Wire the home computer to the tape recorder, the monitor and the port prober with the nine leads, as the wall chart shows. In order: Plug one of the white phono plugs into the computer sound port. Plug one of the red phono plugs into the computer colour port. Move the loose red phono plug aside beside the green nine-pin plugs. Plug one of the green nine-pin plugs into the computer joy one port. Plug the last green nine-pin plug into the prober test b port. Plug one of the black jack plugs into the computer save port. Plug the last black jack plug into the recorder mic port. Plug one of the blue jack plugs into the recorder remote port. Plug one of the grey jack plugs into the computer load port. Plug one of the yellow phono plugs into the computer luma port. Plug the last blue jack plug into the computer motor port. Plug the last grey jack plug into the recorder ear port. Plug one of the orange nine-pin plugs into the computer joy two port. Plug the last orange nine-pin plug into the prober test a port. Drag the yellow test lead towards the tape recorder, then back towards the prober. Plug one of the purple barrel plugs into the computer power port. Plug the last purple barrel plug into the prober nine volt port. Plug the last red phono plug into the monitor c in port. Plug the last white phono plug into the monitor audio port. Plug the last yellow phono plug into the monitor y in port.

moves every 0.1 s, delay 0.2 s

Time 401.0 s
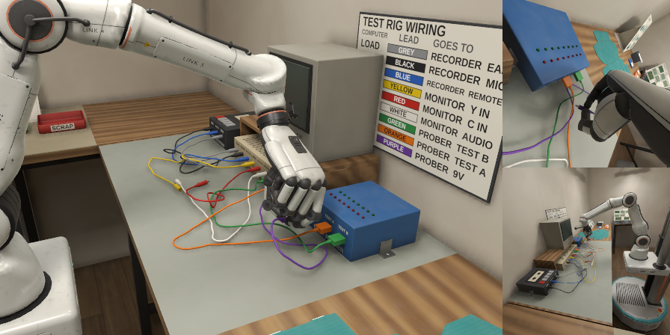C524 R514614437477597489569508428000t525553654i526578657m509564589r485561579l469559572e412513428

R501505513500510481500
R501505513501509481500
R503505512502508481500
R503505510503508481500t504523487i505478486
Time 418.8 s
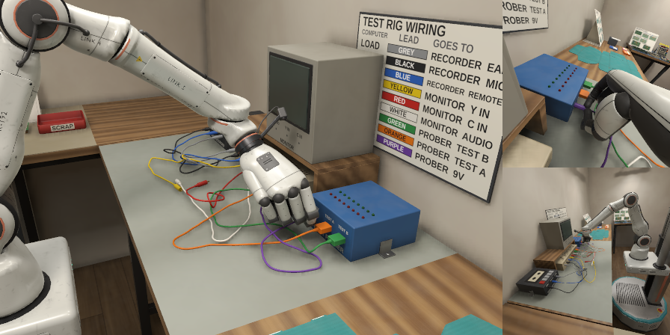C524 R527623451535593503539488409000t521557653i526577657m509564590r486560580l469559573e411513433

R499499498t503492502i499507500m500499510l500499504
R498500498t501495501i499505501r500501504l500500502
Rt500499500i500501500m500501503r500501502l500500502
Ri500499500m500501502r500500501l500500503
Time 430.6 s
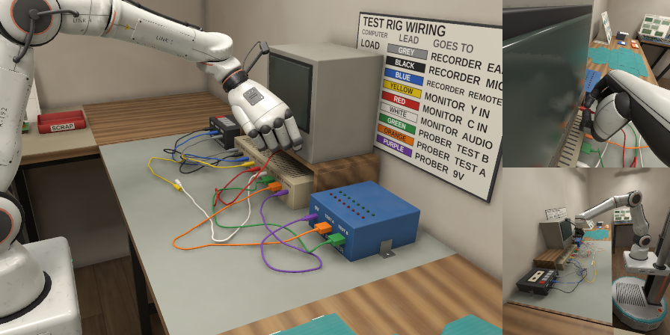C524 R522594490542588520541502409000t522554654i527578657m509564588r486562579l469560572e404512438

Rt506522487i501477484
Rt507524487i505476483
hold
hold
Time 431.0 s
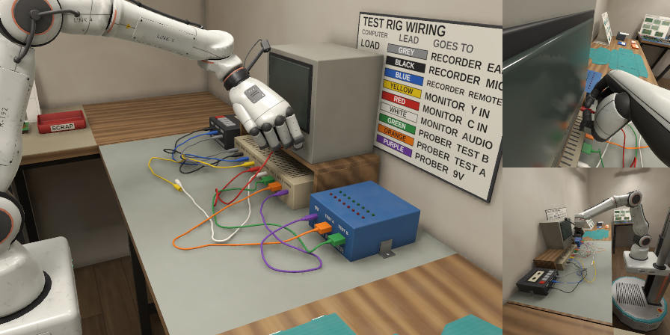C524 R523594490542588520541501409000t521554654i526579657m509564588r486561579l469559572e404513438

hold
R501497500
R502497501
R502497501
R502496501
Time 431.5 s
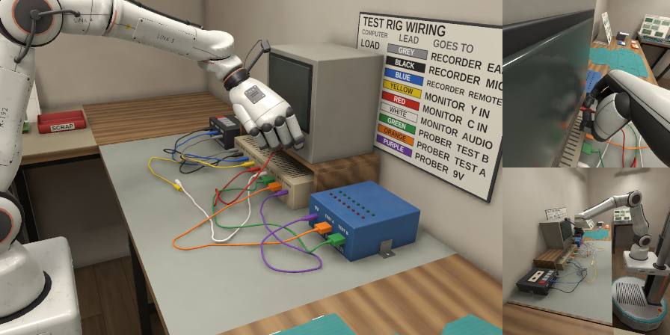C524 R523594490542588520541501409000t521554654i526579657m509564588r486561579l469559572e405513438

R502497501
R502497501
hold
hold
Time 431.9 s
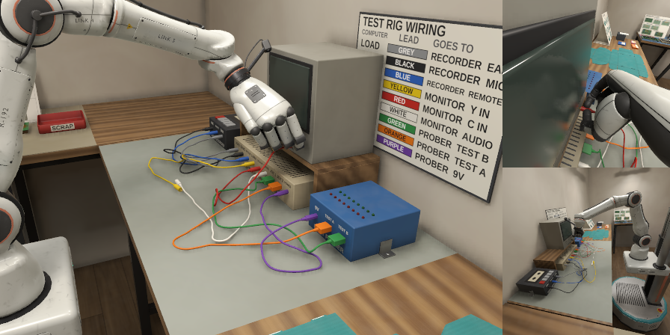C524 R524594491542589520541502409000t521554654i526579657m509564588r486561579l469559572e405513438

Rt506518491i504481487
Rt502506497i501493496
Rt500499500i501500500
Ri500501500
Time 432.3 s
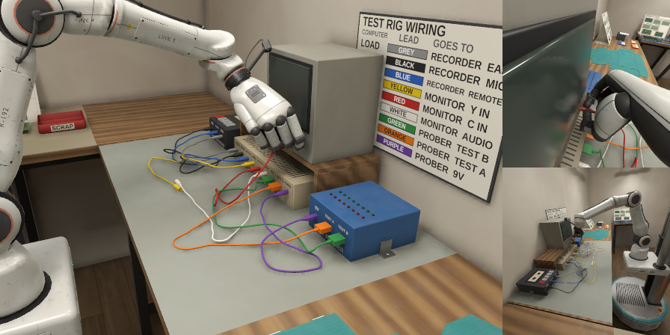C524 R524594491542588520541502409000t521554654i526579657m509564588r486561579l469559572e405513438

Rt500498500i500502500
Rt501497500i500503500
Rt500496500i500504500
Rt501498500m500498506r500498505l501498505
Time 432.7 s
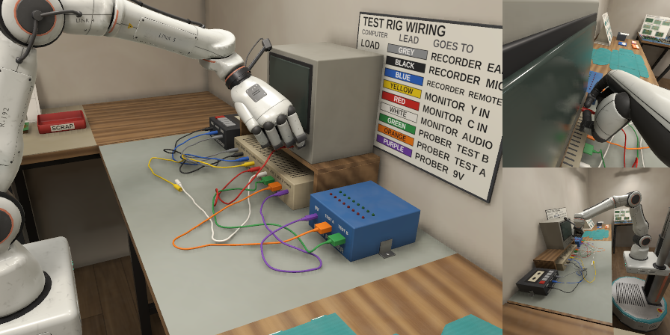C524 R524593491542588521541501409000t521552654i526581658m509564588r486561579l469559572e405513438

Rt502499500i499502499m500497510l500498505
Rt503500500m499498512r500497509l501497508
R498499499m499500509r500499506l500499505
R495499497500500501500i500499500m500501506r500500505l500500504
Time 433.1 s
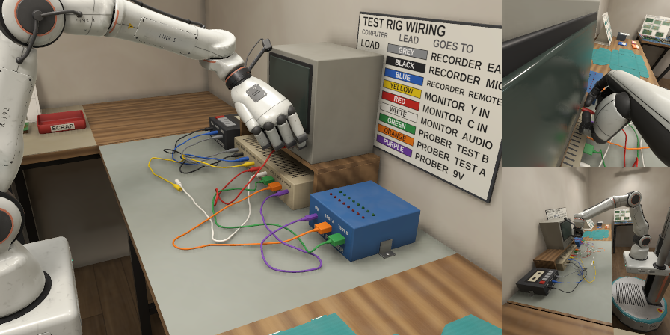C524 R524593491542588521541501409002t522549654i525584657m509561597r486559584l469557577e405513438

R492499495500500502500r500500503l501500502
R490500495499500502500m500500502r500500503l501500502
R490500495499500503500l501500502
R490501495499500503500r500499502
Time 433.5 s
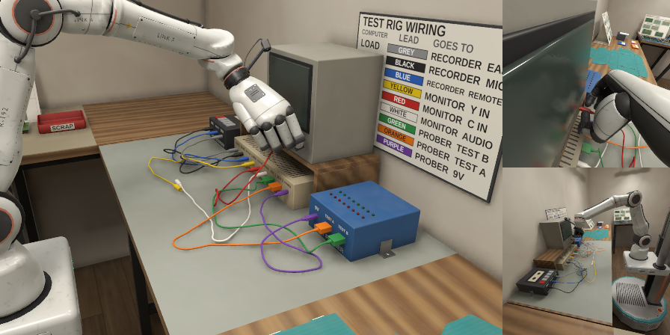C524 R522593490541589520541502409002t524550654i525584657m509562604r486558591l469556582e404512437

R491501494499500502500l501499502
R493501497r500499501
R497499498500500501500
hold
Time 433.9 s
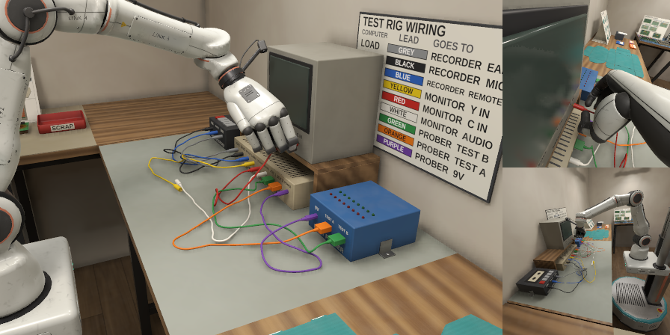C524 R518594489538591519541502409002t524550654i525584657m509561605r486558593l470556584e402512436

hold
hold
R500500499t500502501i500497500
R501501499t501504501i501495500
Rt501504500i501494500
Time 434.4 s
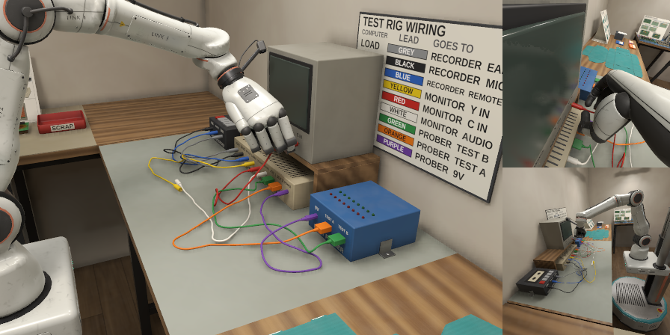C524 R518594488537591519541502409002t524550654i525584657m509561605r486557594l470555585e402512436

Rt500504500i500494500
Rt500504500i501494500
Rt500504500
R501498500t500504498i501495497l500500499
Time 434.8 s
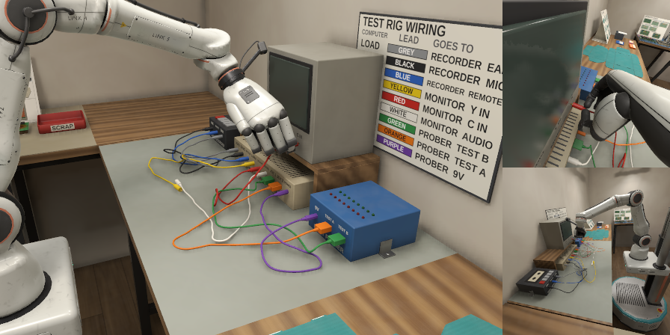C524 R518595488537591519541502409000t525554655i526578658m509561605r486557594l470555585e403512436

R503497502t500505497i500494496m500501498r500500498l500501498
R505497503m500501497r500500497l500501497
R507497503i501493497m500500497
R509497503t501505498m500500498r500501497l500500498
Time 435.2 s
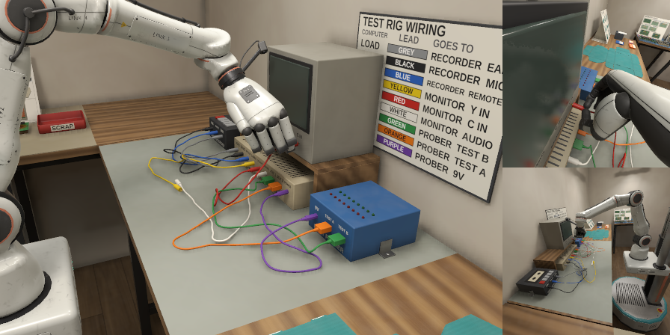C524 R518594489537591519541502409000t524555655i526577658m509562603r486557592l470556583e403512437

R509498503
R509497504t505507497i502491495m500500498r500501498l501500498
R509498504
Rt505508497i502490495m500500497r500500498l501501498
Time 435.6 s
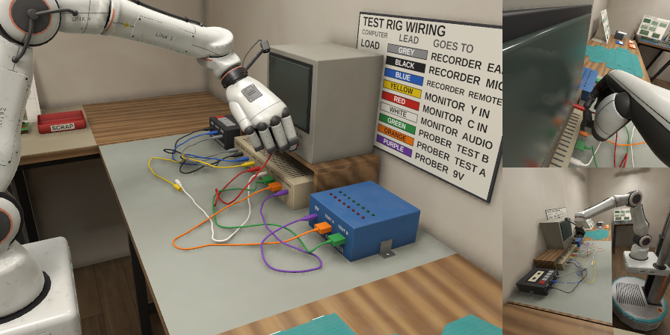C524 R520594489537591519541502409000t520555655i526577658m509562601r486558589l469556581e404513438

hold
Rt505509496i502489494
hold
Rt506510495i503488493m500500499r499501499l500500499
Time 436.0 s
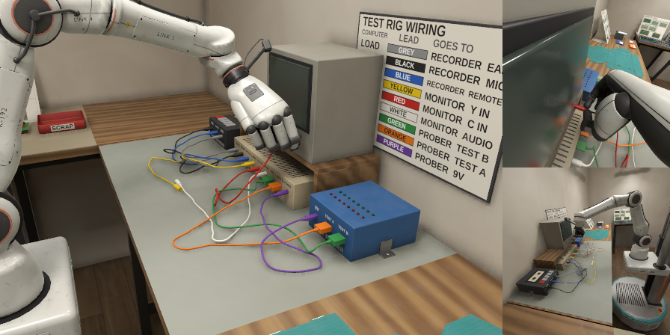C524 R520594489537591519541503409000t520555654i526577658m509562598r486558587l470557579e405513438

hold
Rt506511495i502487493m500500498r500500499
R505499502t505507497i501492495m500500501r500500501l501500501
R502499501t505500499i500500497m500500503r500500503l501499503
R500499499t505495500i499506498r500501505l501498504
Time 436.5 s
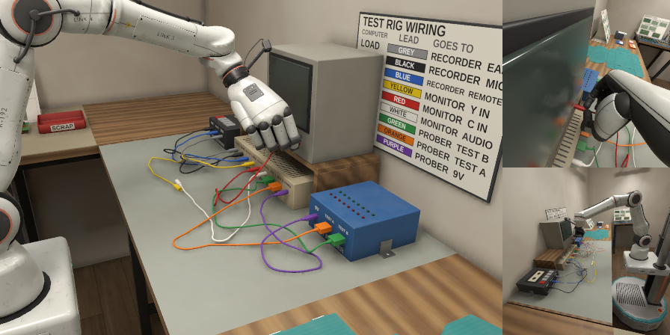C524 R520594489537591519540503409000t519555654i526577658m509562596r486559586l470557578e405513438

R499499498t505494501i499507499m499500503l500498504
R498499497t502495501i499506501m499500503r500500503l500500503
Rm500500503
Rt499500500i500500501m500500503r500499502l500501501
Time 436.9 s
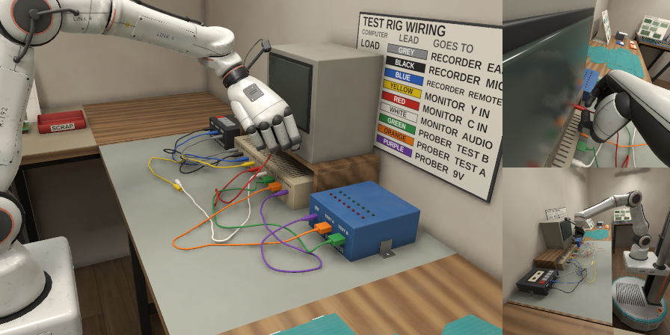C524 R520594489537591519541502409003t525549655i525584656m509562601r486559591l470555583e404512437

Ri500499500m500500503r500499501
Rr500499501
hold
R498499498t500498500i499501500m500500501
R492495496i500501500
R484490492
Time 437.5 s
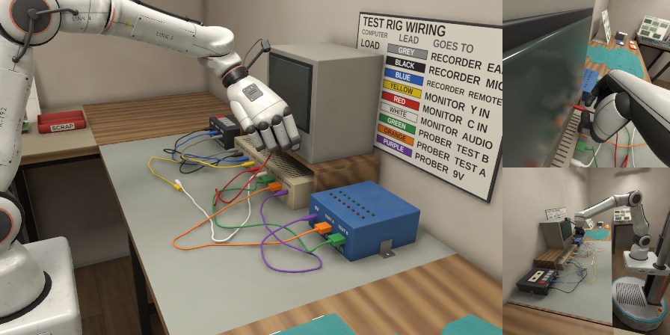C524 R520594489537591519541502409003t524549655i525585657m509562605r486558594l469556584e404512437

R476485487500498502500
R473482485500495505500
R476480485501490510500
R482480486502485514500
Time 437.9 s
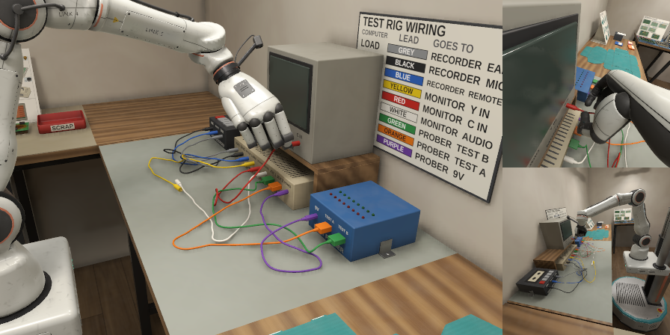C524 R512589485535592520543503410005t524547655i525586657m509562605r486558594l469556584e396509430

R493477489503482513500
R502474492504481511500
R511475497504481509500
R519478500504480507500
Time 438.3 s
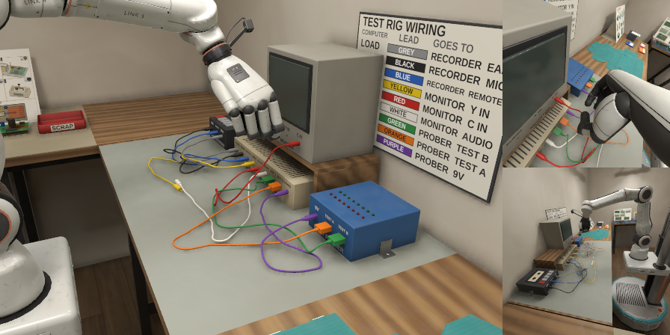C524 R505580481513595529561515422005t524547655i525586657m509562605r486558594l469556584e390507423

R524482502504479505500
R525484502505479503500
R519488497504479502500
R511493492504478501500
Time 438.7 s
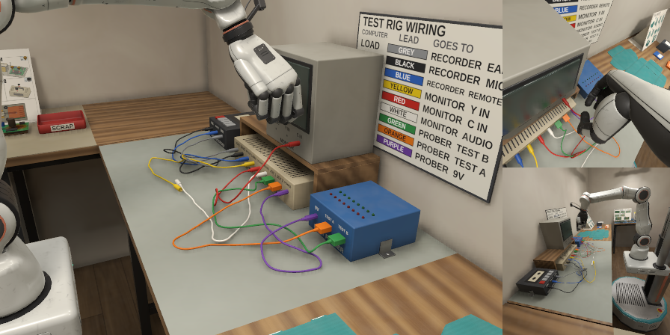C524 R512572482495594535577525442005t524547655i525586657m509562605r486558594l469556584e395508424

R498500487504477501500
R487508484503477502500
R480512484503477501500
R479513486504477501500
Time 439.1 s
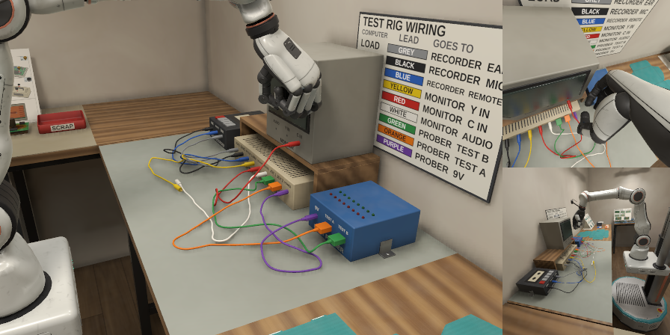C524 R515570479478591535592531476005t524547655i525586657m509562605r486558594l469556584e399508422

R478512486504478499500
R478513485505478498500
R478513486506479496500
R479512486506481495500
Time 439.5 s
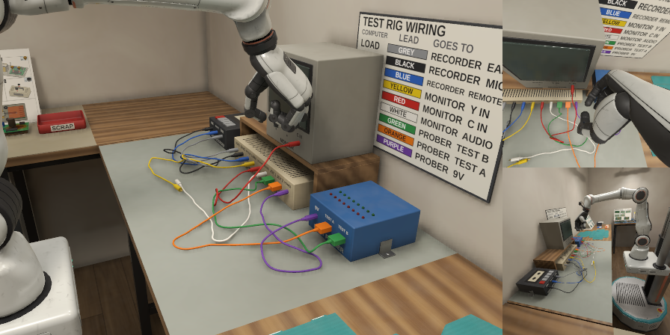C524 R505575473467589531594531511005t524547655i525586657m509562605r486558594l469556584e394507418

R480510488505484495500
R485508490504488496500
R491505494502493498500
hold
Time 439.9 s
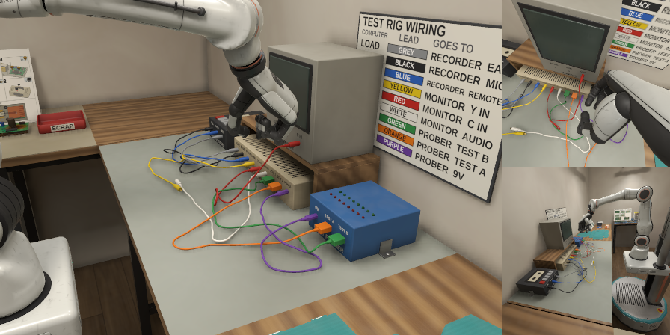C524 R497580467466589529590522537005t524547655i525586657m509562605r486558594l469556584e388506416

R499499500500500500500
hold
hold
hold
hold
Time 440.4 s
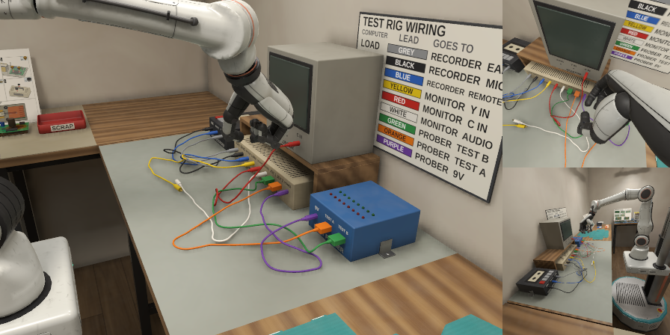C524 R496581466466590529589520541005t524547655i525586657m509562605r486558594l469556584e388506416

R499500499
R499501499
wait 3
B499503500
B495512500
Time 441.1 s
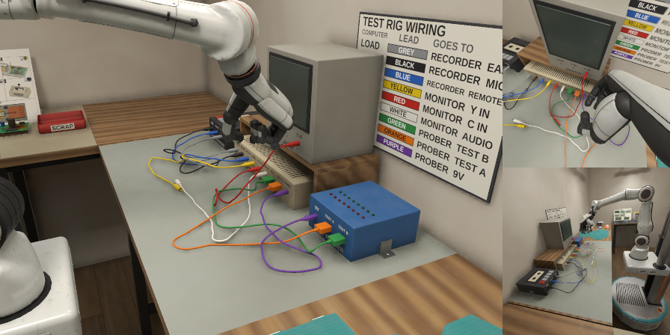C524 R495581466466589529589520541005t524547655i525586657m509562605r486558594l469556584e388506416

B490525500
B485537500
B481547500
B478553500
